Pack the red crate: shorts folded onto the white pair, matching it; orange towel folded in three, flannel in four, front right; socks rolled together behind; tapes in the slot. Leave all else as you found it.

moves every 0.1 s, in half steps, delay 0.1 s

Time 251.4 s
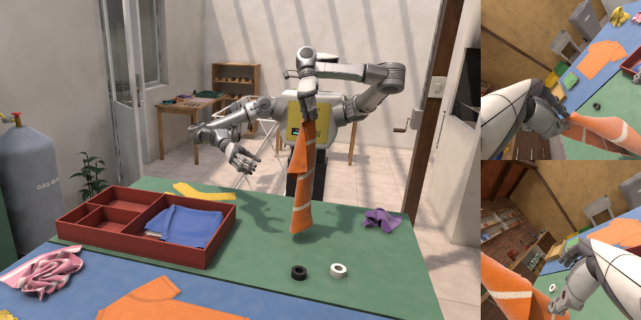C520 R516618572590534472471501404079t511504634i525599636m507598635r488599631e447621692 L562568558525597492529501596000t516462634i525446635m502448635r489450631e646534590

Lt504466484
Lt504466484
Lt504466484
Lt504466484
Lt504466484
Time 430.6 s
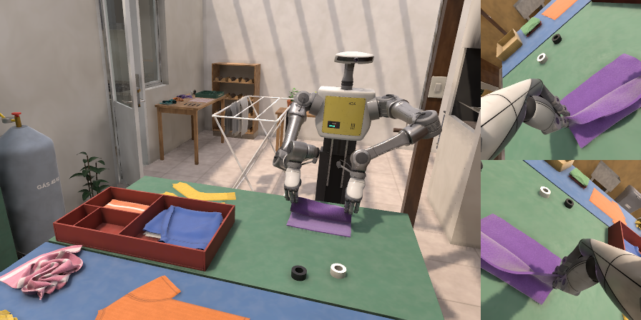C520 R564675604510596525467527410000t517540635i526554636m509554637r489551632e562660691 L621676582509596526533472590000t517458635i527444636m506444635r488449632e706585613

R511498532t505538482 L509498533t505463482 B516500500
R511498532t505538482 L509500533t505463482e506496499 B516500500
R511498532t505538482 L511498534t505463482 B516500500
R509498533t505538482 L511496534t505463482 B517500500
R509498533t505538482 L511498532t505463482 B517500500
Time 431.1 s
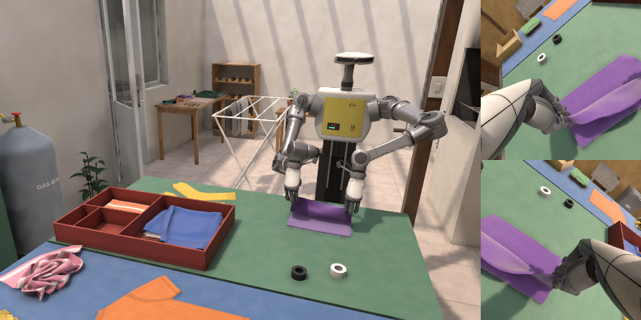C520 R565675603510596525467527410000t517540635i526554636m509554637r489551632e560664688 L621675582509596526534473590000t517458635i527444636m506444635r488449632e707584605

R509500533t505538482 L511500532t505463482 B516500500
R511498530t505538482e497508515 L511500530t505463482 B515500500
R511498530t505538482 L511498530t505463482 B515500499
R508498529t505538482 L508498529t505463482 B514500499
R507500525t505538482 L508500527t505463482 B512500500
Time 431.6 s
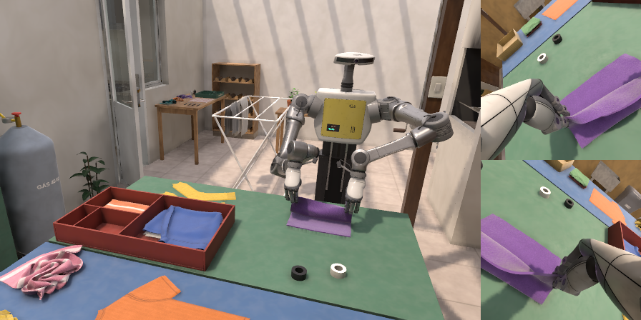C520 R564675604510596525467527410000t517540635i526554636m509554637r489551632e558668686 L621675582509596526534473590000t517458635i527444636m506444635r488449632e708584597

R507498523t505538482 L507500523t505463482 B511500500
R507496521t505538482 L507498521t505463482 B510500500
R506498519t505538482 L506498519t505463482 B509500500
R505500513t505538482 L505498515t505463482e500496498 B507500500
R504498511t505538482 L503498512t505463482 B505500500
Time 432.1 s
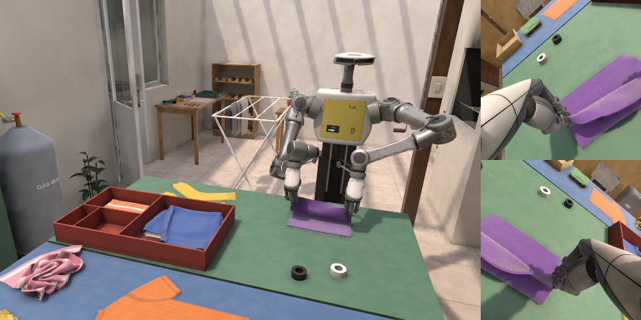C520 R564675604510596526467527410000t517540635i526554636m509554637r489551632e557670684 L621676582509596526534472590000t517458635i527444636m506444635r488449632e708584593

Rt505538482 L502498510t505463482 B503500500
R501498506t505538482 Lt505463482
Rt505538482 Lt505463482
Rt505538482 Lt505463482
Rt505538482 Lt505463482
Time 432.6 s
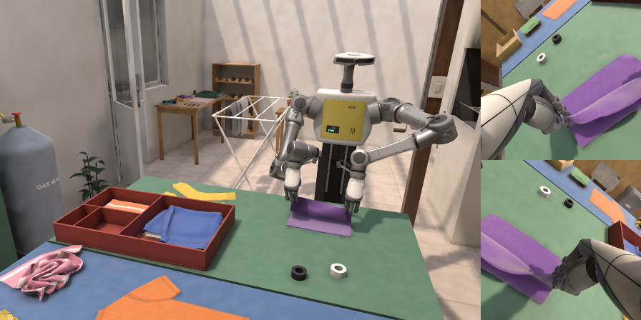C520 R564675604510596526467528410000t517540635i526554636m509554637r489551632e557670684 L621675582509596526534472590000t517458635i527444636m506444635r488449632e708584592

Rt505538482 Lt505463482
Rt505538482 Lt505463482
Rt505538482 Lt505463482
Rt505538482 Lt505463482
Rt505538482 Lt505463482
Rt505538482 Lt505463482
Rt505538482 Lt505463482
Rt505538482 Lt505463482
R500498500502500500500t505538482 L500498502502500500500t505463482
R500500498505500497500t505538482e483488487 L500498500505500497500t505463482
R499500494511500496500t505538482e451472482 L499500496511500496500t505463482
R496502493517498494500t505538482e429456476 L498502492517500494500t505463482
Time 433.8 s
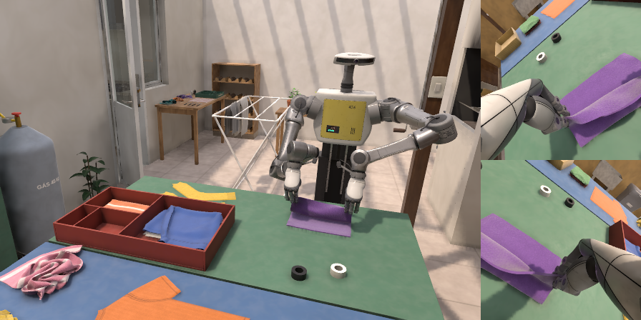C520 R564675603511595529467531411000t517540635i526554636m509554637r489551632e553667682 L621676582511595529533469589000t517458635i527444636m506444635r488449632e707583592

R496504491521498491500t505538482e430448470 L499502488521498491500t505463482
R495508487525500491500t505538482e441446465 L499504488525498491500t505463482
R493508485525500491500t505538482e457450462 L497506488525500491500t505462482
R494508483525500491500t505538482e474456463 L497508486523500491500t505462482
R495510485523500491500t505538482e482458463 L499510484523498491500t505462482
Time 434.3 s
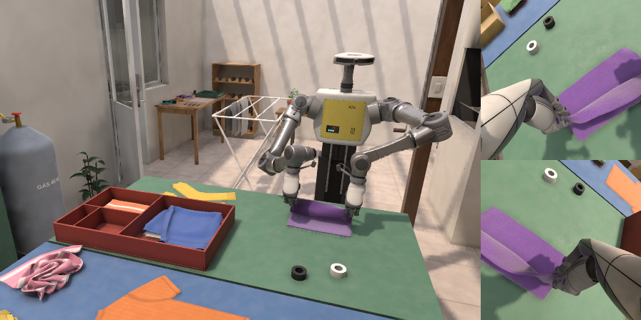C520 R563677600517586549471551419000t517540635i526554636m509555637r489551632e539654673 L621677580517586549529448580000t517458635i527444636m506444635r488449632e700583591

R495512485521500491500t505538482e484458465 L499512486521498491500t505462481m499511494
R494514483519500492500t505538482e489462466 L497514486519500492500t505462481
R494514483517500492500t505538482e495464466 L497514486517500492500t505462481
R496516482515500493500t505538482e501468467 L497514484515500495500t505462482
R494518481513500495500t505538482e505468466 L497516484515500495500t505462482
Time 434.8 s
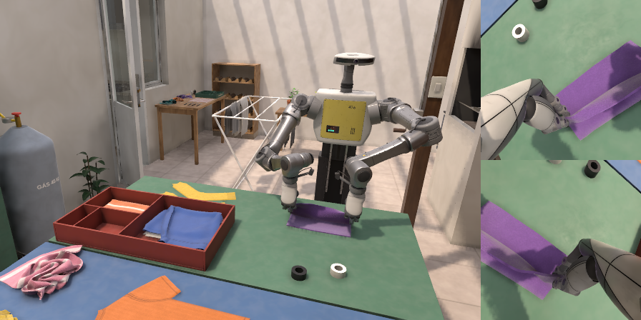C520 R562681596522573564476568431000t517540635i526554636m509555637r489551632e537645665 L620681576523573564524432569000t517458635i527444636m505445635r488449632e691588592

R494520483513500495500t505538482e505468466 L497520484513500495500t505462482
R494522483511500496500t505538482e505466464 L496524482511500496500t505462482
R494522481509502496500t505538482e507466466 L497524484511502496500t505462481
R494520483508502498500t505538482e511468467 L495522487509502496500t505462481m501511495
R497516488506500499500t505538482e511474473 L496518491505500497500t505462481
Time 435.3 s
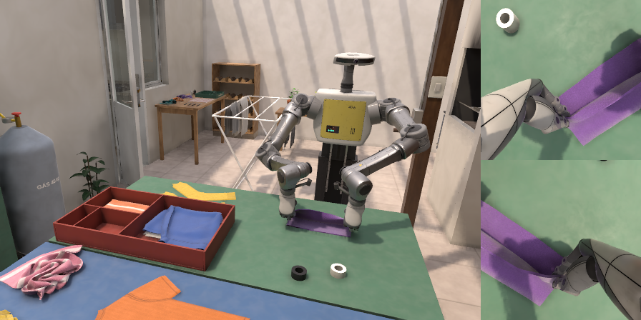C520 R560687591526563573479577440000t517540635i526553636m509555637r489551632e538637656 L619687571526564573522423560000t517458635i527444636m505445635r488449632e680598594

R498512492t505538482e508480480 L499512494t505462482
R499506496500500500500t505538482e507486486 L502506498500500500500t505462481i493522490m500511494
R500500500t505538482 Lt505462481
Rt505538482 L502500502t505461481
Rt505538482 Lt505461481
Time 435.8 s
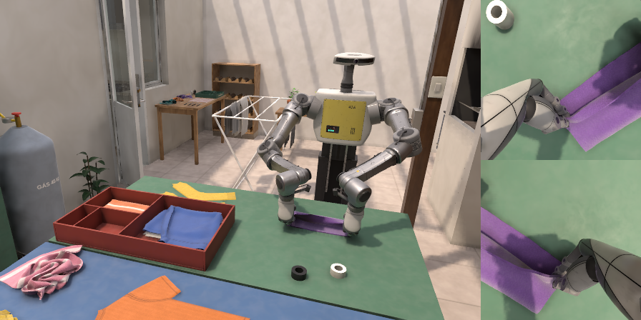C520 R560689589526562574479579442000t517540635i526553636m509555637r489551632e539634654 L618689570526562574521421558000t517458636i526445636m506446636r488449632e677600595

Rt505538482 Lt505461481
Rt505538482 Lt505461481
Rt505538482 Lt505461481
Rt505538482 Lt505461481
R500498502500502500500t505538482 L502498502500498500500t505461481
R500498502502506500500t505538482 L502498502502494500500t505461481
R502500502502510500500t505538482 L500498502502490500500t505461481
R502500500502512500500t505538482 L500498500502488500500t505461481
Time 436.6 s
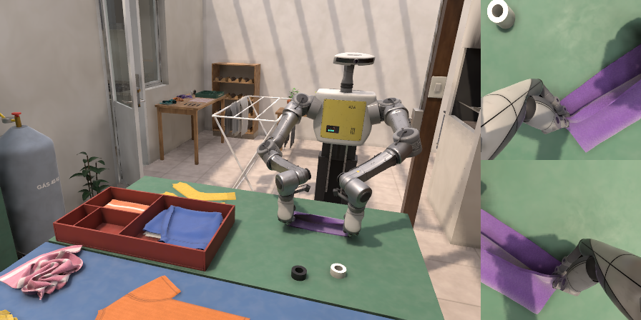C520 R559689589529561574478579443000t517540635i526553636m509555637r489551632e539634654 L618689569524561575519421558000t517458636i526445636m506446636r488449632e677600595

R500498500502514498500t505538482 L502500500502484500500t505461481
R500498500502518498500t505538482 L502500500502482500500t505461481
R500500502502520500500t505538482 L502500500502480500500t505461481
R500500502502520500500t505538482 L502500500502480500500t505461481
R500500500502520500500t505538482 L502500500502480500500t505461481
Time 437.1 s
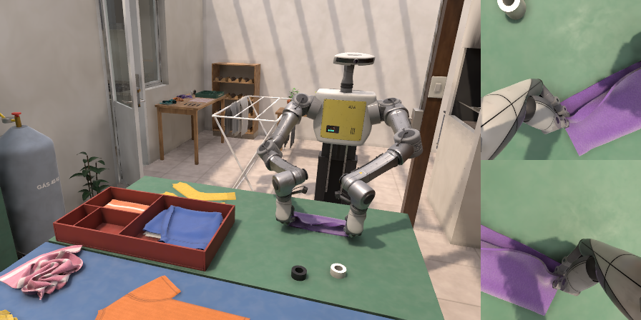C520 R560690588541559569470580449000t517540635i526553636m509555637r489551632e538635655 L618690569512560579509420559000t517458636i526445636m506446636r488449632e679602594

R500500500502520498500t505538482 L502500500502480500500t505461481
R500500502502518498500t505538482 L502500500504482499500t505461481
R500500502502516500500t505538482 L502498502502484500500t505461481
R500498502502512500500t505538482 L500498502502488500500t505461481
R500498502502508500500t505538482 L502498502500492500500t505462481
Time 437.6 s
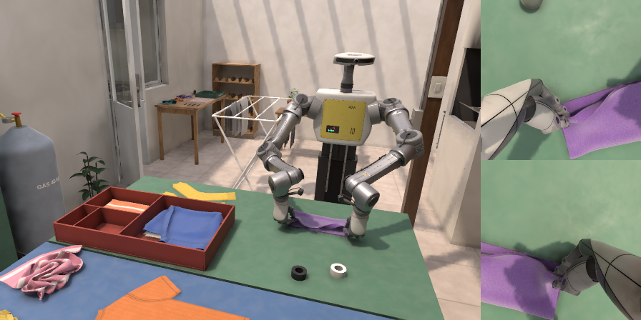C520 R560690587552558563463582456000t517540635i526553636m509555637r489551632e538637657 L617690568499558582499418558000t517458635i526445636m506446636r488449632e681602594

Rt505538482 L502500502500494500500t505462481
R502498502500502500500t505538482 L502498502t505461481
Rt505538482 Lt505461481
Rt505538482 Lt505461481
Rt505538482 Lt505462481
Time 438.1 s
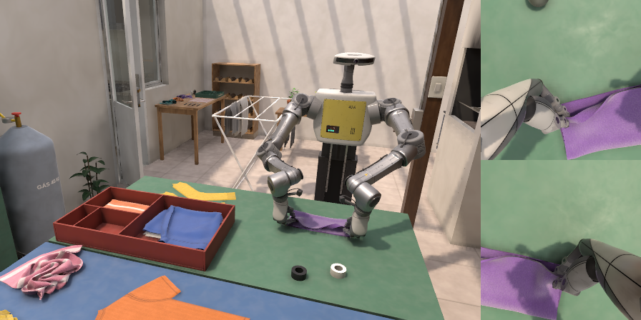C520 R560690587554557561462582457000t517540635i526554636m509555637r489551632e538637657 L617690568496557582497418557000t517458635i526445636m506446636r488449632e682602594

Rt505538482 Lt505462481
Rt505538482 Lt505461481
Rt505538482 Lt505461481
Rt505538482 Lt505461481
Rt505538482 Lt505462481
Rt505538482 Lt505462481
Rt505538482 Lt505461481
Rt505538482 Lt505461481
Rt505538482 Lt505461481
Rt505538482 Lt505462481
Rt505538482 Lt505462481
Rt505538482 Lt505461481
Rt505538482 Lt505461481
Rt505538482 Lt505461481
Rt505538482 Lt505462481
Rt505538482 Lt505462481
Rt505538482 Lt505461481
Rt505538482 Lt505461481
Rt505538482 Lt505461481
Rt505538482 Lt505462481
Rt505538482 Lt505462481
Rt505538482 Lt505461481
Rt505538482 Lt505461481
Rt505538482 Lt505461481
Rt505538482 Lt505462481
Rt505538482 Lt505462481
Rt505538482 Lt505461481
Rt505538482 Lt505461481
Rt505538482 Lt505461481
Rt505538482 Lt505462481
Rt505538482 Lt505462481
Rt505538482 Lt505461481
Rt505538482 Lt505461481
Rt505538482 Lt505461481
Rt505538482 Lt505462481
Rt505538482 Lt505462481
Rt505538482 Lt505461481
Rt505538482 Lt505461481
Rt505538482 Lt505461481
Rt505538482 Lt505462481
Rt505538482 Lt505462481
Rt505538482 Lt505461481
Rt505538482 Lt505461481
Rt505538482 Lt505461481
Rt505538482 Lt505462481
R500498502500498500500t505538482 L503498503500502500500t505462481
R500498502500496500500t505538482 Lt505461481
R500498502500492500500t505538482 L502498502500504500500t505461481
R500498502500490500500t505538482 L502498502500504502500t505461481
R498498502500490500500t505538482 L504498501500504502500t505462481
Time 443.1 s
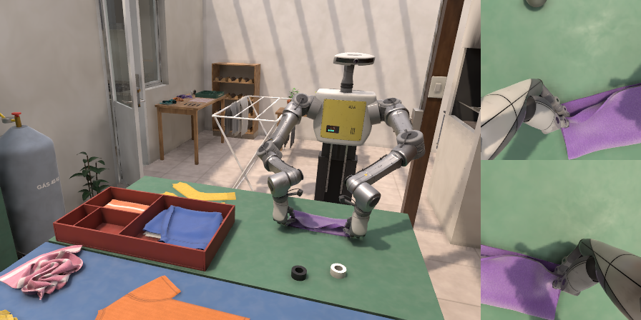C520 R560690587551557564465582455000t517540635i526554636m509555637r489551632e539636656 L617690568498557582499418557000t517458635i526445636m506446636r488449632e681603594

R499498504498490500500t505538482 L504498501500506500500t505462481
R499498504498490500500t505538482 L502498502500506500500t505461481
R498498502500492500500t505538482 L503498503498504500500t505461481
R500498502500494500500t505538482 Lt505461481
R503498503500496500500t505538482 L502496502500502500500t505461481e484500503
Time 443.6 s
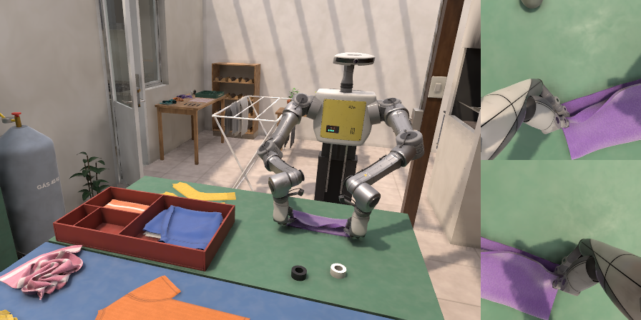C520 R559691587546557568468582452000t517540635i526554636m509555637r489551632e539635655 L618691568501558582501418558000t517458636i526445636m506446636r488449632e681603594

Rt505538482 L502496502t505461481
Rt505538482 Lt505461481
Rt505538482 Lt505461481
Rt505538482 Lt505461481
R500498502t505538482 Lt505461481
Rt505538482 Lt505461481
Rt505538482 Lt505461481
Rt505538482 Lt505461481
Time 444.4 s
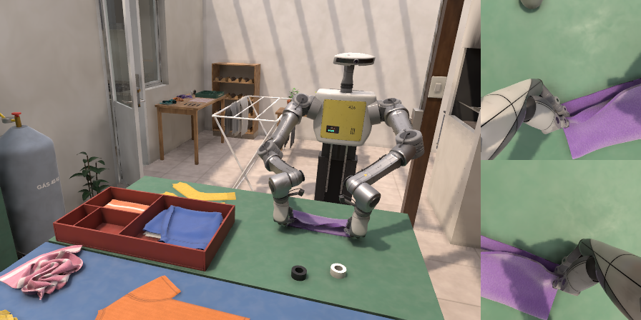C520 R559691587545557568469582452000t517540635i526554636m509555637r489551632e539635655 L618691568502557582502418557000t517458636i526445636m506446636r488449632e680602594

Rt505538482 L503498503t505461481
Rt505538482 Lt505461481
Rt505538482 Lt505461481
Rt505538482 L501498504t505461481
Rt505536483i493481491m496487493 Lt505463482i494521490m499510494r500499500
Rt503525490i496489495m497493495r500503500 L501496504t503475490i496512495m500505497r500496500
R503496503t501509497i499502500m499501498r500507500 Lt501492497i498501499m500498499r500492500
Rt500501499i498506500m501505498r500508500 Lt500501499i500493501m501495500r500492500
Ri499506500m500504499 Li500495500
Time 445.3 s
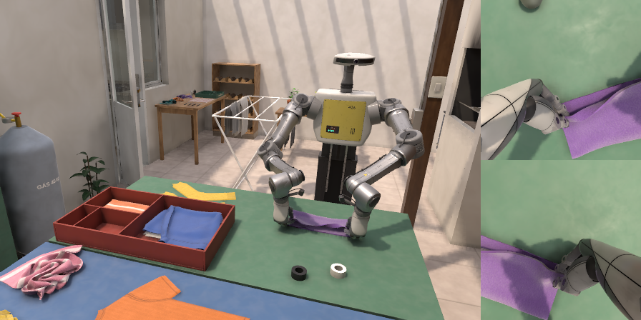C520 R559690587545557568469582452000t517542634i526559636m507558636r489558632e539635655 L618690568502557582502418557001t517458635i525440637m506442635r488442631e680602594

Rt500499500i498503499 Lt500501499i499499498m500497500
Ri499501499 Lm500498500
Ri499499499 Li500502499m500499500
Rt500498500i500501500m500502500r500503500 Lt500502500i500499500m500498500r500497500
R500496502 L502496502
R500494502t500497500i500502500m500502500r500503500 L502494502t499503500i500497500m500497500r500496500
R502492502500500502500t499495500i500504500m500504500r500504500 Lt499504500i500496500m500496500r500496500
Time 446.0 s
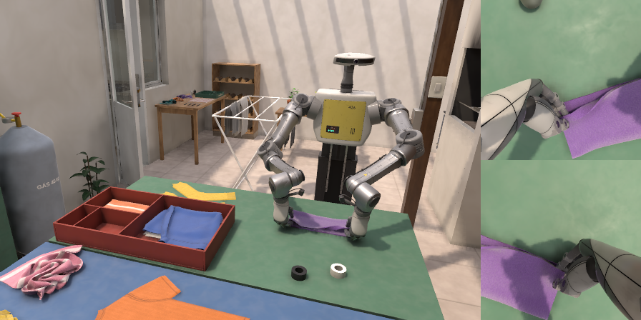C520 R559690587545557568469582452007t517539634i525562635m507562635r489563632e539635655 L618690568502557582502418557007t517461634i525438635m506438635r488437632e680602594

R503492503t500498500i500502500m500502500r500502500 L501494504t500503500i500497500m500498500
R503494503t499496500i500505500m500505500r500505500 L501494504t499504500i500496500m500496500r500496500
Rt500498500i500502500m500502500r500502500 L500494502t500502500i500498500m500498500r500498500
R500496502t499496500i500504500m500504500r500504500 Lt499504500i500496500m500496500r500497500
L503496503
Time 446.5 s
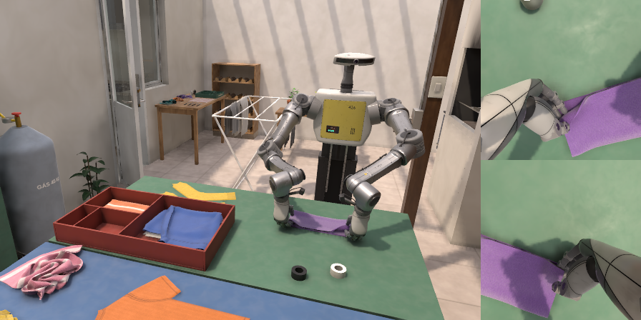C520 R559689587545557568468582452017t516534634i525567635m507567635r489568632e539635655 L618689568502557582502418557017t516466634i525433635m507433635r488432632e680601594

L503496503i500498500
R503496503t500499500
hold
hold
R500498502
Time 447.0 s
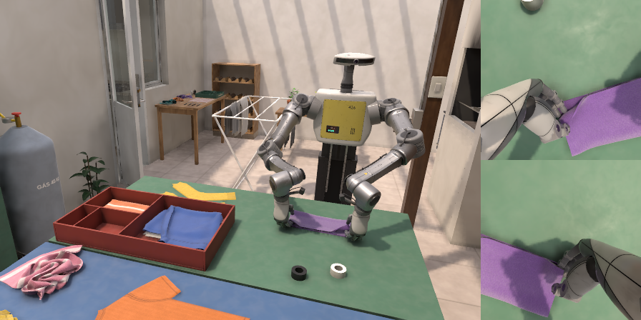C520 R559689587545557568468582452021t515532634i525569635m507569635r489570632e539635655 L618689568502557582502418557022t515469634i525430635m507431635r488430632e681601594

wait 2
R499496496 L501496496
R494494489498500500500t500499500i500501500m500501500r500501500 L499494486498500500500m500499500r500499500
R488490480 L499490478496500501500
R485488477497500503500t500499500m500501500 L500488473496500499500t500501500i500499500m500499500r500499500
R485482479493500506500 L500484473492500500500
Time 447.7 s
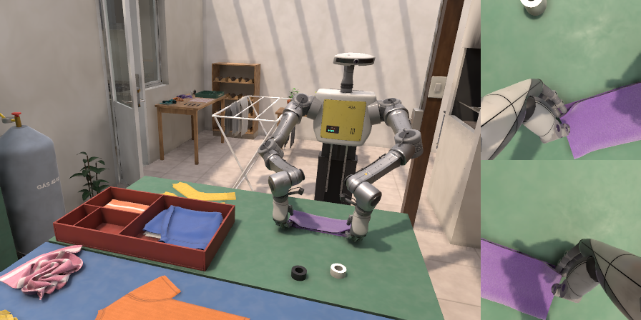C520 R557688584545558568468582452023t515531634i525570635m507570635r489571632e541631651 L618688563502558581502419558023t515469634i525430635m507430635r488429632e677602595

R487480486491500506500t500499500i500501500m500501500r500501500 L504478479490502500500t500502500i500498500m500499500r500498500
R489476496489496506500t500499500 L508474488486504501500t500501500i500499500m500499500
R493472504487494507500t500499500i500501500m500501500r500502500 L510474498484506501500t500502500i500498500m500498500
R496470509484490510500t500498500i500502500m500502500 L511472504482510502500r500499500e527462490
R496470509482486510500 L509470504480514502500m500498500r500499500e529458494
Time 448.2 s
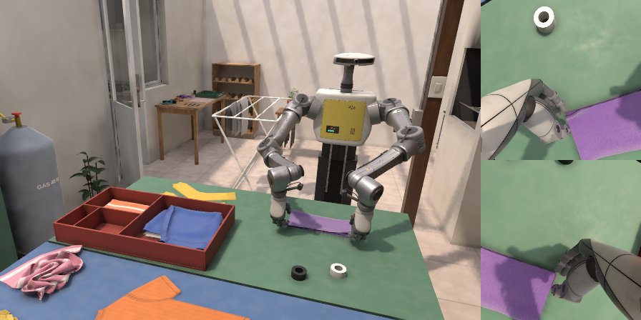C520 R553683581539567563465574443025t515530634i525571635m507571635r489572632e536631654 L619683559505567574504426567027t515471634i525428635m507428635r488427632e683594593

R496468509480482510500t500497500i500503500m500503500r500502500 L509468504476518503500t500502500i500498500m500498500r500498500
R496468511478480511500t500499500i500501500m500501500 L509466504474520503500
R499470513478478511500t500498500i500502500m500502500r500503500 L507468505475520505500t500502500i500498500m500498500r500498500
R501472512479480509500r500501500 L505472505477518505500t500502500
R500478510483486506500t500498500i500502500m500502500r500502500e476498520 L505478503483516506500i500498500m500498500r500498500
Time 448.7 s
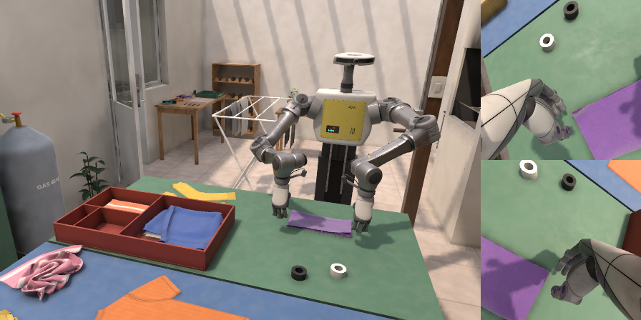C520 R551676583520582553470557423031t515527634i525574635m507575635r489575632e527632662 L621676558513582555519443580032t515473634i525425635m507425635r488425632e693582591

R500484508486490503500 L505484503489512504500i500499500m500499500
R499492506494494501500 L503492503
L500496502498502500500
L502498502
hold
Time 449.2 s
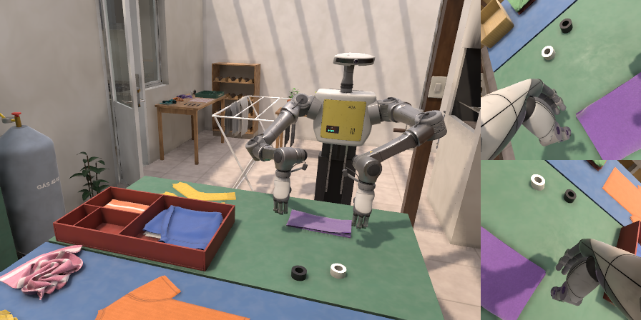C520 R551673583515587547474550417034t514526634i525576635m507576635r489577632e524632665 L621673558515587547526450583034t514474634i525424635m507424635r488423632e696581591

R502496502t500499500
R509494502498494500500 L509492504498500502500
R517494503496490501500t500499500i500501500m500501500r500501500 L517486504495500503500
R525492503494484501500 L527480502492502502500
R533490503492478502500t500499500i500501500m500501500 L535474503490504502500
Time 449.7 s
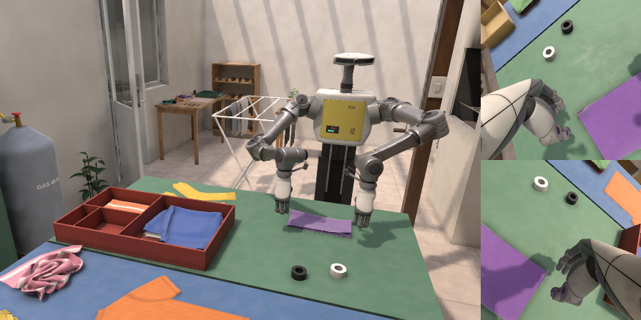C520 R553672583512588547478548415035t514525634i525576635m507577635r489577632e524632665 L624671559514588545527453584034t514474634i525424635m507424635r488423632e701578592

R542490503490472502500i500501500m500501500 L544470505489504504500e550476506
R548490504490468502500t500498500i500501500r500501500 L550468506489504504500e555472509
R550492504490466500500i500501500m500501500 L552468505489504504500e555476511
R552494503489464498500 L548470504489506506500e556480513
R554494503489466498500 L546474503489506504500
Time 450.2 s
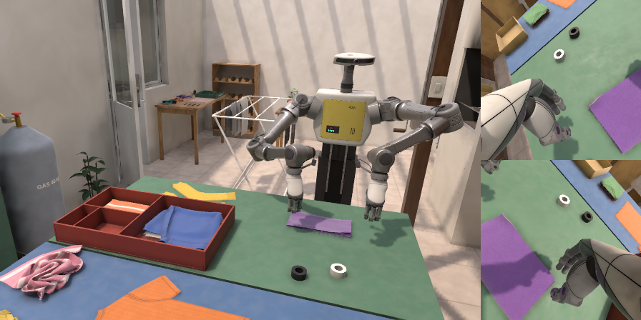C520 R564671583498592540503540408039t514523634i525578635m507578636r489579632e526633664 L636664559513593534532464587034t514474634i525424635m507424635r488423632e717571594

R554496503489466498500 L546478503491506504500
R554498503487466497500 L544480505493506504500
R556498502487466495500 L544482505493508504500
R558500502489466494500 L542482503493508504500
R558504504489466494500 L542482503493510504500
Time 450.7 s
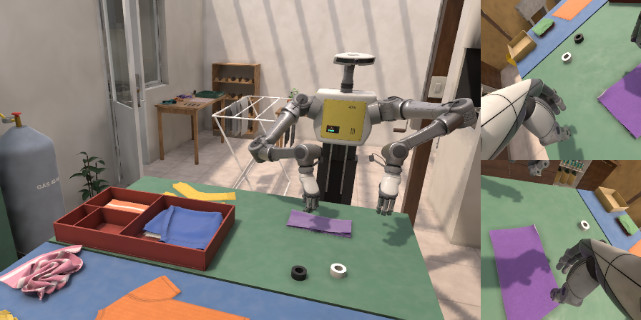C520 R578670583489596527534529410039t514523634i525578635m507578636r489579632e528635663 L648659559511596525539473588034t514474634i525424635m507424635r488423632e732568599

R560506504488466492500 L542484503493510504500
R560508502488466492500 L542484503495510503500
R560510502488466492500 L540486504495510503500
R562510501490466492500 L535486503495508503500
R560512502492466490500 L534488505495508503500
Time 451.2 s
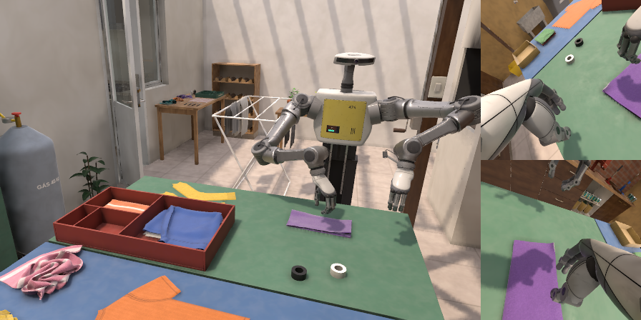C520 R595673582489598514562518424039t514523634i525578635m507578636r489579632e533638662 L659655558509598518548480585034t514474634i525424635m507424635r488423632e744567606

R558514502492466490500 L531490503495506503500
R556516502492466490500 L528494506495504503500e522494516
R553518501492468491500 L524494509495504503500e522496516
R551528499494468491500 L521494510495502503500
R547538500496468493500 L519498510495500503500
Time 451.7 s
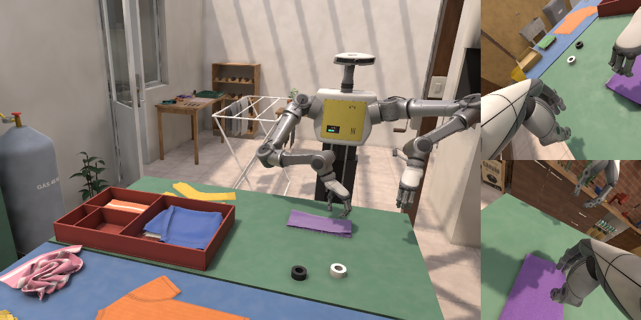C520 R611678582494600504584507446039t514523634i525578635m507578636r489579632e539641659 L666653559507599512553486584034t514474634i525424635m507424635r488423632e752566611

R543546501496472493500 L514500509495500503500
R533546501497478495500 L510498508495500503500
R525538501499484496500 L504498509
R516526501499488496500 L502498508498500500500
R509512502
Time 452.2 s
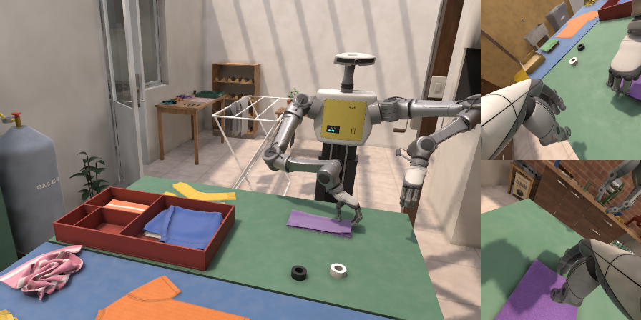C520 R621689581498600501594502466039t514523634i525578635m507578636r489579632e546643657 L670653561505600508553491584034t514474634i525424635m507424635r488423632e756567614

R501504504498498500500
hold
hold
hold
L500498502
R496498501
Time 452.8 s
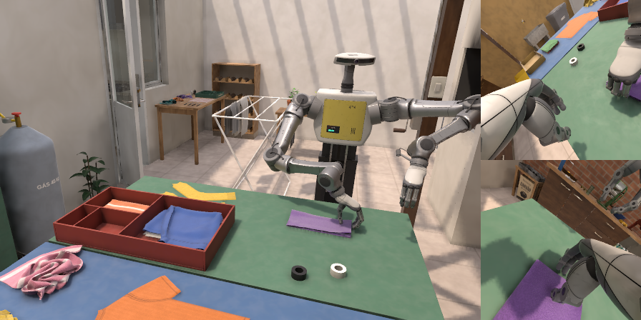C520 R621691581498600501595502468039t514523634i525578635m507578636r489579632e546643657 L670653561505600507553491584034t514474634i525424635m507424635r488423632e756567614

hold
R497496503
hold
hold
hold
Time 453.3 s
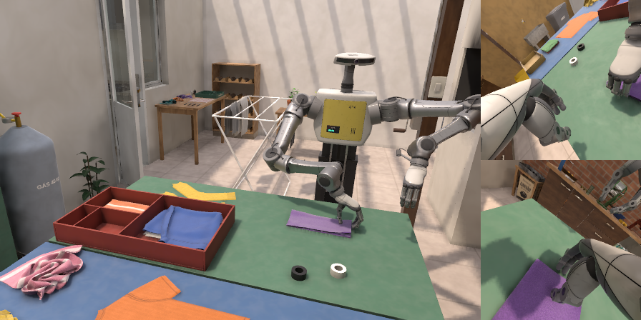C520 R621691581498600501595502468039t514523634i525578635m507578636r489579632e546643657 L670653561505600507553491584034t514474634i525424635m507424635r488423632e756567614

R498500502
R498502502
R498504502
R500504502
R501504504
R499504504
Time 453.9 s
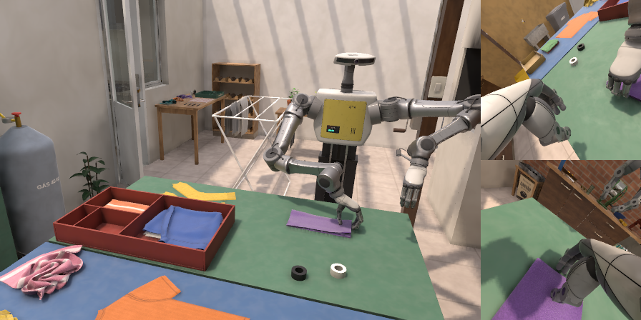C520 R621692581498600501595502468039t514523634i525578635m507578636r489579632e546644657 L670653561505600507553491584034t514474634i525424635m507424635r488423632e756567614

R498504502
R498504502
hold
R498504502
R498504502
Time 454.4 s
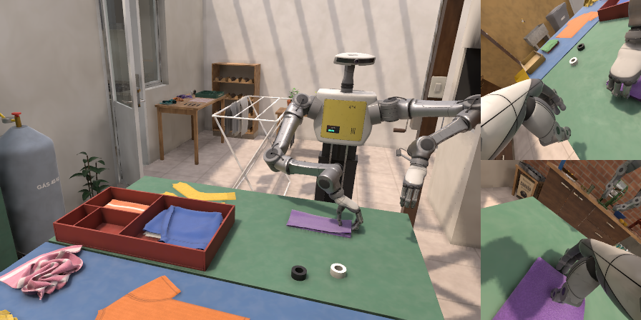C520 R621693581498600501595502468039t514523634i525578635m507578636r489579632e546644657 L670653561505600507553491584034t514474634i525424635m507424635r488423632e756567614

R498504502
R499504504500500498500
R499506504
R498508502
R498498502
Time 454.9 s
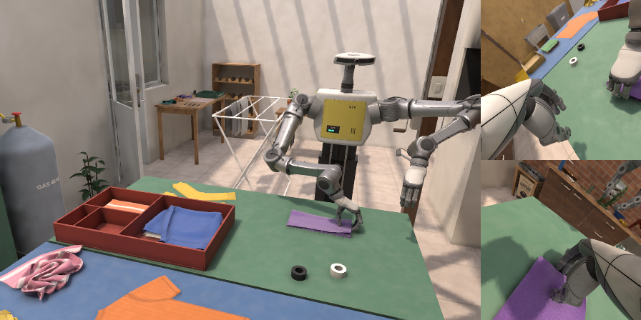C520 R621694581499600500595501468039t514523634i525578635m507578635r489579632e547645658 L670653561505600507553491584034t514474634i525424635m507424635r488423632e756567614

hold
hold
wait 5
R498502502
hold
hold
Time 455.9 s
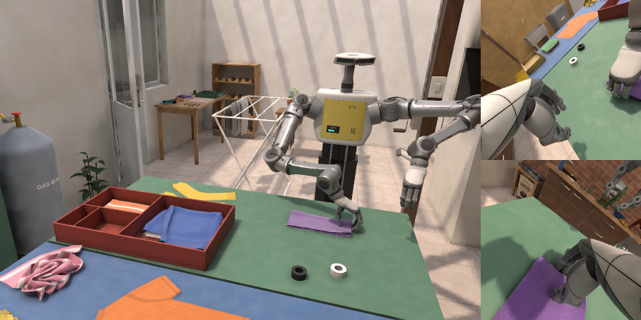C520 R621694581499600500595501467039t514523634i525578635m507578635r489579632e546645658 L670653561505600507553491584034t514474634i525424635m507424635r488423632e756567614

R498502502
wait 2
Rt500502500i500498500m500497500r500497499
Rt501505500i500495500m500495500r500494499
Rm500495500
Rt501505500i500495500m500494500r500496500
Rt501505500i500495500m500495500r500496500
